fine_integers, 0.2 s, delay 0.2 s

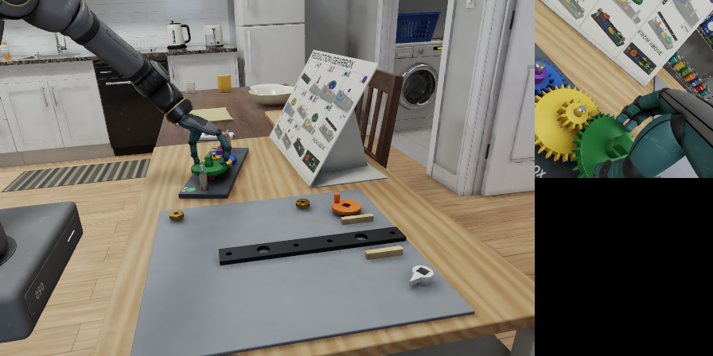R 441 306 64, 0 0 -100, 97 -24 0, 48, tips 13 9 104, 20 69 105, 5 69 105. Base. Camera 437 -544 363, 15 91 -39, 98 -18 -4
44110,30610,6431,-24736,-19329,23,4812,1265,856,10443,2047,6945,10525,538,6912,10512,0,0,0

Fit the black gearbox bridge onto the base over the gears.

44145,30588,8167,-24735,-19329,25,4959,1283,767,10433,2044,7075,10518,559,7005,10504,-3,-3,0
